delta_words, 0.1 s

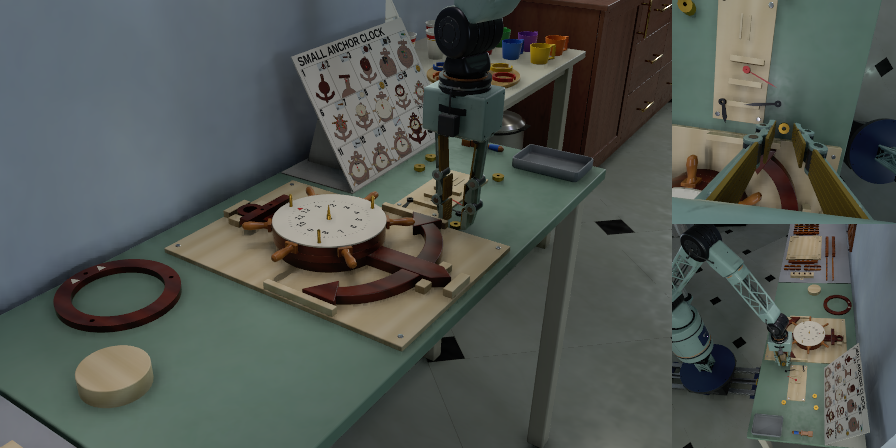R 214 633 1255, 0 100 0, 80 0 -59, 34. Base. Camera 657, -1 46 89, 100 1 0

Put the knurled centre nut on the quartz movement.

R down 8 tipaway 0 B500500500
